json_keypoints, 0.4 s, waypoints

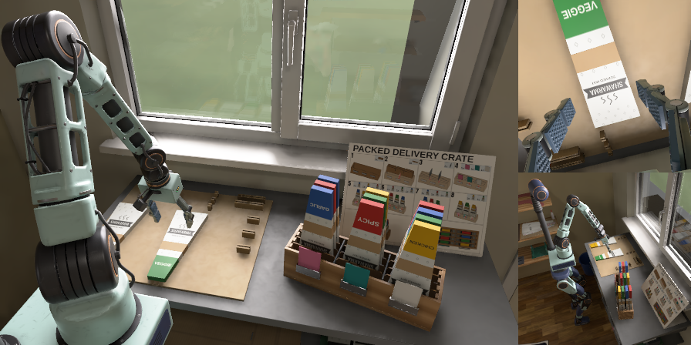R 459 54 108, 26 2 -96, 2 100 2, 91. Base. Camera -342 -384 846, 82 18 -55, 21 -98 -1
{"arm": {"points": [427.1, 51.8, 224.2, 457.8, -1.3, 107.1, 459.9, 109.5, 109.9]}, "base": [0.0, 0.0, 0.000]}

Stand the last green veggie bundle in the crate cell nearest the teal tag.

{"arm": {"points": [428.3, 53.2, 159.0, 459.9, -1.7, 43.0, 459.6, 109.2, 43.4]}, "base": [0.0, 0.1, 0.000]}
